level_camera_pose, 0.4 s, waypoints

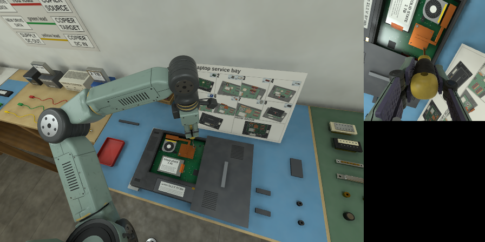R -27 502 295, 0 100 1, -12 -1 99, 31. Base. Camera 1562, -10 83 55, 99 12 0
R493626324500600501488499599031 B500500500

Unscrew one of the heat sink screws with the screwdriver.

R494626323500600501414500551000
